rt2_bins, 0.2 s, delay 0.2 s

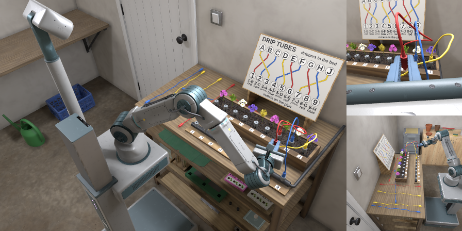R 420 -511 236, 95 25 -18, 25 -97 0, 13. Base. Camera -358 -851 1149, 46 57 -68, 72 -69 -9

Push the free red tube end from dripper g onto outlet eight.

0 128 127 95 128 127 128 255 128 128 128
